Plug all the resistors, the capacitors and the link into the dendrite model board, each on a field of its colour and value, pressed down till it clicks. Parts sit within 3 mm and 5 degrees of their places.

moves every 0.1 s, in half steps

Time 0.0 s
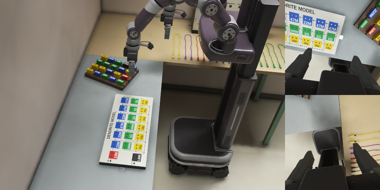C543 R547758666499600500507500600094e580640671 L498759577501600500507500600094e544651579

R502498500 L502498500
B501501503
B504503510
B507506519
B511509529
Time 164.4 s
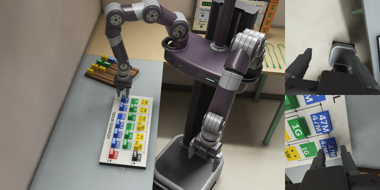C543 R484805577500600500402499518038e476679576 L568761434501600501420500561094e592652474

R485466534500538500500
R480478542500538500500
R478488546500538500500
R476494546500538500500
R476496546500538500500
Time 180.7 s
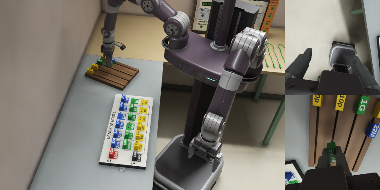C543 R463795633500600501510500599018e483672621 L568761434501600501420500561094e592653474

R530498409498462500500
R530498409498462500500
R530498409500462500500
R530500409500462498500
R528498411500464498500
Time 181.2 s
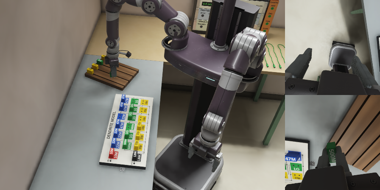C543 R470795608500600500475500597018e479669605 L568761434501600501420500561094e592652474

R530498411500464500500
R530498411500462500500
R528498411500462500500
R528498411498462500500
R528498409498462500500
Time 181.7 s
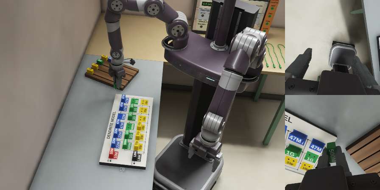C543 R477795584500600501443499582018e478668583 L568761434501600501420500561094e592652474

R530500409498462500500
R528500409498462500500
R528498411498464500500
R528498411498464500500
R528498411498462500500
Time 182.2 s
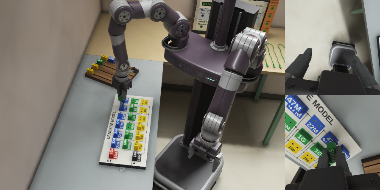C543 R484795559500600500419499558018e484668559 L568761434501600501420500561094e592652474

R528500409500462500500
R528500409500462498500
R528504409498462498500
R526510411498462500500
R521526428498466500500
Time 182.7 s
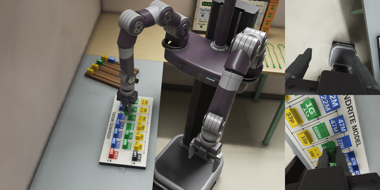C543 R491796535500600500403500526018e496669538 L568761434501600501420500561094e592652474

R515540446498470500500
R507542469498480500500
R503534490498490500500
R500518500
hold
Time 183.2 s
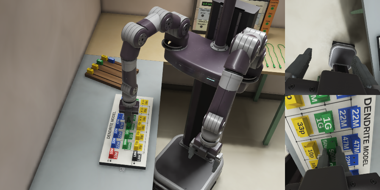C543 R493805527500600500401500510018e498678532 L568761434501600501420500561094e592652474

hold
hold
hold
R500502502
R500506504
R500508504
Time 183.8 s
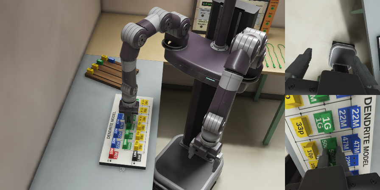C543 R493806527500600500401500510018e498679532 L568761434501600501420500561094e592652474

R500508502
R500508502
R500508502
R502508500
R500510500
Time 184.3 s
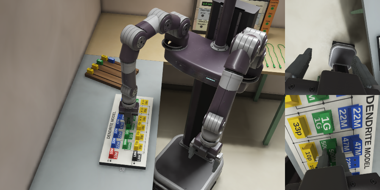C543 R493808527500600500401500510018e497681531 L568761434500600501420500561094e592652474

R500512502
R500514502
R500512500
R500516500
R500518502
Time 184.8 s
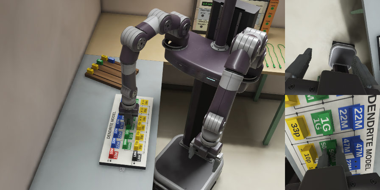C543 R493810527500600500401500511018e497683531 L568761434500600501420500561094e592652474

R500520502
R500520502
R502522502
R500526502
R498500500500500500500
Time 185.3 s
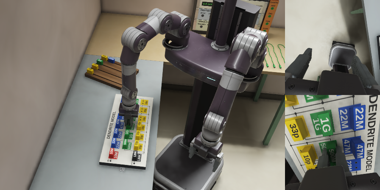C543 R493811527500600500401500511018e497685531 L569761435500600501420500561094e592653474

R500500502
hold
hold
hold
hold
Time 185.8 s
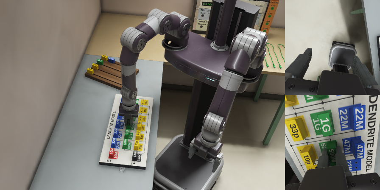C543 R493811527500600500401500511018e497684531 L568761434500600501420500561094e592652474

R500500502500500500520
R502500502
hold
hold
R500496500
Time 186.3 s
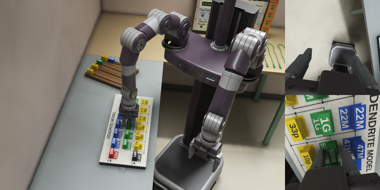C543 R493811527500600500401500511038e497684531 L568761434501600501420500561094e592652474

R500480502500502502500
R501458506500508502500
R495448533500520500500
R488450563500532500500
R482468586500538500500
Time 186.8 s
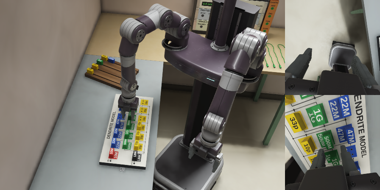C543 R492801534500600500403500525038e496674537 L568761434500600501420500561094e592652474

R479486598500538500500
R479496602500540500500
R479500602502540500500
R479500602502540500500
R479500602502540500500
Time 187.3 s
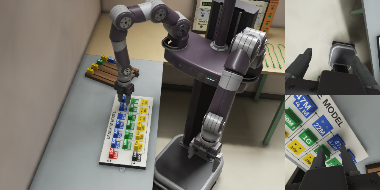C543 R486799560500600499418500557038e483673559 L568761434501600501420500561094e592652474

R479500604502540500500
R479500602502540502500
R479498602502540502500
R479498600502540500500
R479500600500540500500
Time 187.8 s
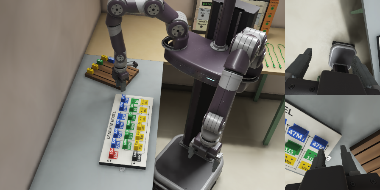C543 R481799585500600500442500581038e478672588 L568761434501600501420500561094e592652474

R479500600502540502500
R479500602502540500500
R477500601502540500500
R477500601500540502500
R479498600500540502500
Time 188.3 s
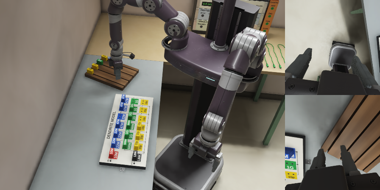C543 R474799615500600500479500598038e482673612 L568761434501600501420500561094e592652474

R481498600500540500500
R481500602500540500500
R481500602502540500500
R479500602502540500500
R479500602502540500500
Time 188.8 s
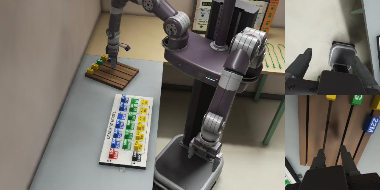C543 R468799642500600499515501599038e487677629 L568761434501600501420500561094e592653474

R479500600502540500500
R481504594502536502500
R484512584502532502500
R490520561502524500500
R495522533502512500500
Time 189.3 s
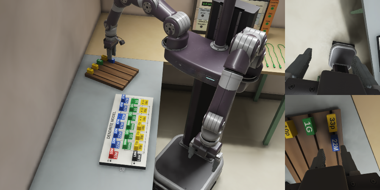C543 R463802665500600499545500589038e491687639 L568761434501600501420500561094e592653474

R499516512
R500506504502502502500
R502498500
R502496500500500500500
R502498500
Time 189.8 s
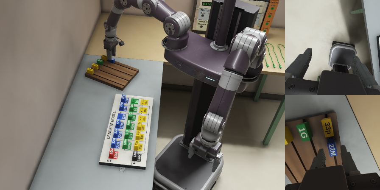C543 R463804666500600500547500588038e491690639 L568761434501600501420500561094e592653474

hold
R502500500
R504514498
R504528498
R504530498
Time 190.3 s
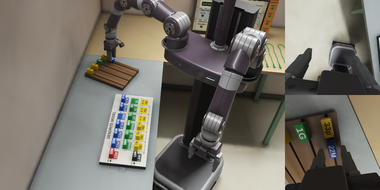C543 R463808666500600500547500588038e491693640 L568761434501600501420500561094e592653474

R502522500
R502510500
hold
hold
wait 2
R502500500500502500462
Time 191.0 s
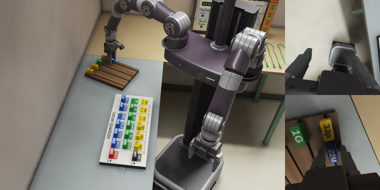C543 R463811666500600500547500588038e491696640 L568761434501600501420500561094e592653474

hold
hold
hold
R502488500
R502470500
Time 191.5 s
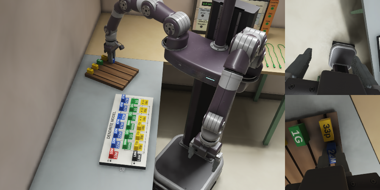C543 R463810666500600500548500588018e491695640 L568761434501600501420500561094e592653474

R503448494500492500500
R505432484500478500500
R507434463500468500500
R512452439498464500500
R515474422498464500500
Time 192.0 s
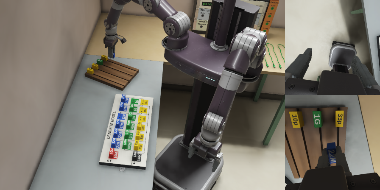C543 R464796658500600501528500596018e491679635 L568761434501600501420500561094e592653474

R514488414498462500500
R516496412500462498500
R516498414500462498500
R516498414498462500500
R516498414498464500500
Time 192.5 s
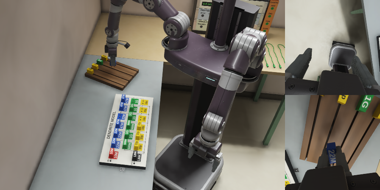C543 R468795635500600501493499600018e486672623 L568761434501600501420500561094e592653474

R516498414498464500500
R516498412498462500500
R516498414500462500500
R516498414500462500500
R516498414498464500500e478494436 Le500502500
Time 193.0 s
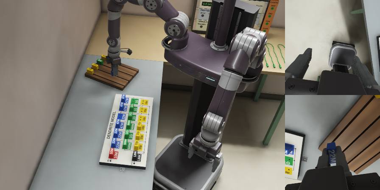C543 R471795614500600501463500593018e482669607 L568761434501600501420500561094e592652474

R516498414498464500500e479496430
R518500414500464500500e485500427
R518500414500462500500e489500421
R516498414500462500500e493500422
R514498414500462500500e498500418 Le500502498
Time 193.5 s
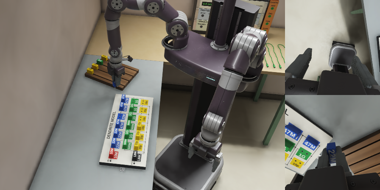C543 R474795590500600500433500574018e478668587 L568761434501600501420500561094e592652474

R516500414498462500500
R514500416498464500500
R514498414498464500500
R514498414498462502500
R512500415498462502500
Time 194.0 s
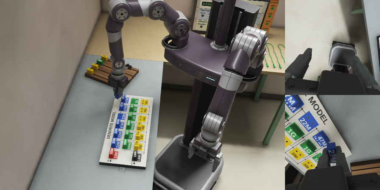C543 R478795566500600500412500547018e482668565 L568761434501600501420500561094e592652474

R514506414500464500500
R513516422500464500500
R510532437498466500500
R506540455498472500500
R502540480500484500500
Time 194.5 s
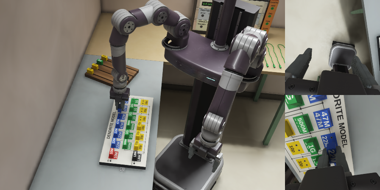C543 R481801545500600500401500513018e487675548 L568761434501600501420500561094e592652474

R502528496
R500512502
hold
hold
R502498500
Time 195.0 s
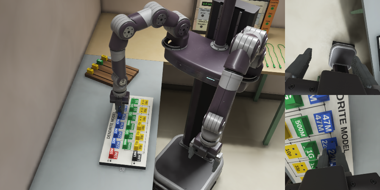C543 R481805544500600500401500511018e486679547 L568761434501600501420500561094e592652474

hold
hold
R500500502500498500500
R500502504
R500504504
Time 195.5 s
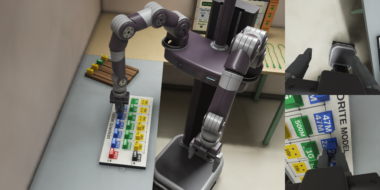C543 R481805545500600500401500510018e486679547 L568761434501600501420500561094e592652474

R500508502
R500508502
R502508502
R502508502
R502510500
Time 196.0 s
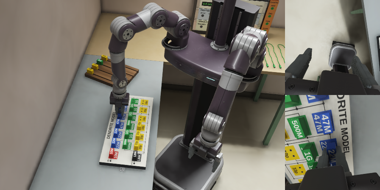C543 R481808545500600500401500510018e486681547 L568761434501600501420500561094e592652474

R502510502
R502512502
R502516502
R502516502
R502516502
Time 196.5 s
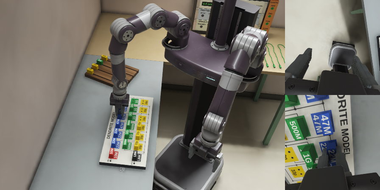C543 R481809545500600500401500510018e485683547 L568761434500600501420500561094e592652474

R502520502
R500524502
R500526502
R500528502
R502526502
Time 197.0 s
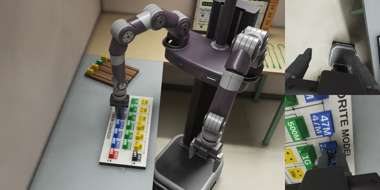C543 R481811545500600501401500510018e485685547 L569761434500600501420500561094e592653474

R500500502
hold
hold
hold
hold
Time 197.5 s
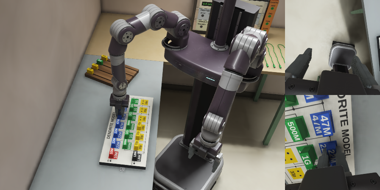C543 R481811545500600500401500510018e485684547 L568761434501600501420500561094e592652474

hold
R500500502498500500520 L500500502
hold
hold
hold
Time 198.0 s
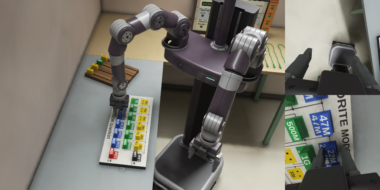C543 R481811545500600500401500510038e485685547 L568761434501600501420500561094e592652474

R502488500500502500500
R502468500500504500500
R497454512500514500500
R487450531500528500500
R476460548500536500500
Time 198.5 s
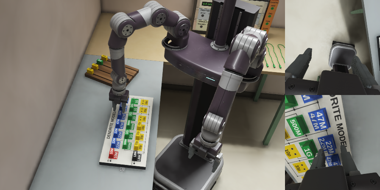C543 R480804547500600500402500518038e485676551 L568761434501600501420500561094e592652474

R469476559500538500500
R466490563500538500500
R464496566500540500500
R466498563500538500500
R468498565500538500500
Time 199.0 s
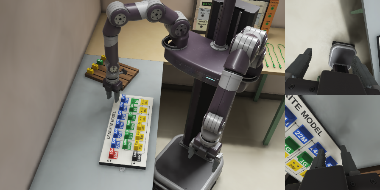C543 R471799563500600500415500552038e479673567 L568761434501600501420500561094e592652474

R468500565500540500500
R466500567500540500500
R468500567500538500500
R468498565500538500500
R468498565500538500500
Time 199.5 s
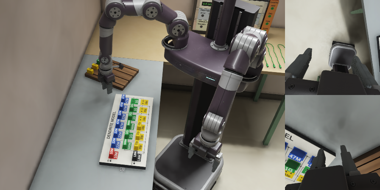C543 R461800583500600499442501581038e475674583 L568761434501600501420500561094e592652474

R466498565502538502500
R468500565502538502500
R466498565502538500500
R466498565500538500500
R466498565500538502500
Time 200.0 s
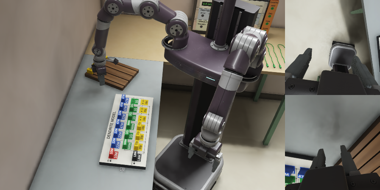C543 R451800600500600500474501597038e475677597 L568761434501600501420500561094e592652474

R468498565502538502500
R468496565502538500500
R468498565500538500500
R466498565500538502500
R468498565502538500500
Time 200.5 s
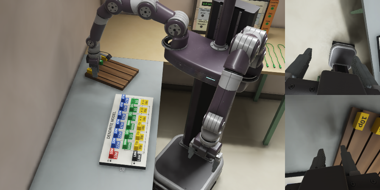C543 R442800618500600499511501599038e475682608 L568761434501600501420500561094e592653474

R468498565502538500500
R466502565502538502500
R468508563500538502500
R475514551500532500500
R485520532500520500500
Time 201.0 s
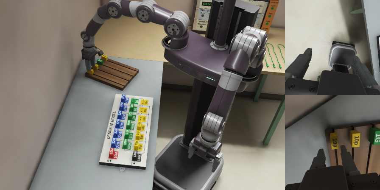C543 R433802635501600499544500590038e476693617 L568761434501600501420500561094e592653474

R493518515502508502500
hold
hold
hold
hold
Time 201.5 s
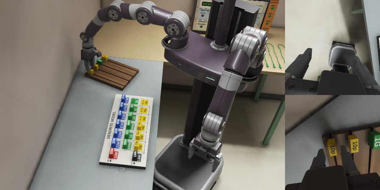C543 R432804637500600500547500588038e476697617 L568761434501600501420500561094e592653474

R504514500
R504530500
R504530500
R502520500
R502510500
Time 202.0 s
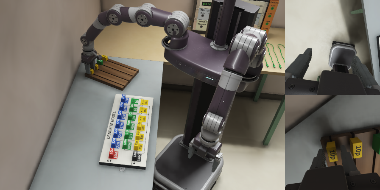C543 R432810637500600500547500588038e476703617 L568761434501600501420500561094e592653474

hold
hold
hold
R504496500500500500462
hold
R502498500
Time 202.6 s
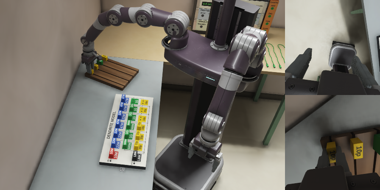C543 R432811637500600500547500588018e476703617 L568761434501600501420500561094e592653474

hold
R502488500
R502468500
R506446495500492500500
R515430487500478500500
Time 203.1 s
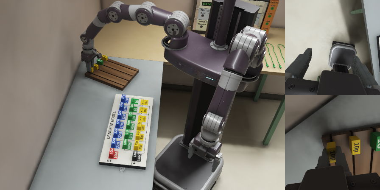C543 R432805636500600501545500589018e476697617 L568761434501600501420500561094e592653474

R528434471498468500500
R544454452498464500500
R553474439500462498500
R558488432500462498500
R558496430500462498500
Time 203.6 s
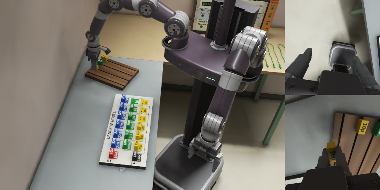C543 R443795623500600501514499599018e477678611 L568761434501600501420500561094e592653474

R560498432498462500500
R558498434498462500500
R558498432500462500500
R558498432500464498500
R558498432498464498500
